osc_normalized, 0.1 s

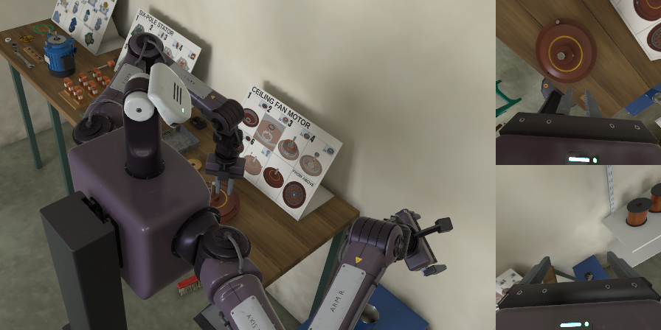R 464 -462 426, 81 -9 -57, -34 -88 -33, 110. L 402 122 167, 0 0 -100, 64 -77 0, 24. Base. Camera -364 -667 1266, 55 50 -67, 73 -68 9

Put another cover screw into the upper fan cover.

[0.000, 0.000, 0.000, 0.000, 0.000, 0.000, -1.00, -0.061, -0.121, -0.054, -0.003, 0.002, -0.050, 0.57, 0.000, 0.000, 0.000]
